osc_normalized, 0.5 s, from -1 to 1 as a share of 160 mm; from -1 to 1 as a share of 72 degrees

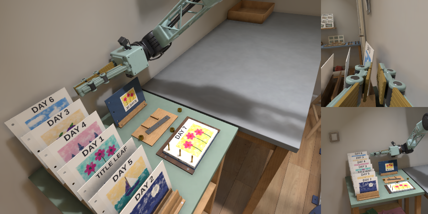R 1150 178 204, 34 93 -11, 91 -36 -21, 13. Base. Camera 664 544 574, 36 -66 -66, -90 -42 -7

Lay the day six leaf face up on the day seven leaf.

[0.035, 0.191, -0.004, -0.002, 0.000, 0.000, 0.85, 0.000, 0.000, 0.000]
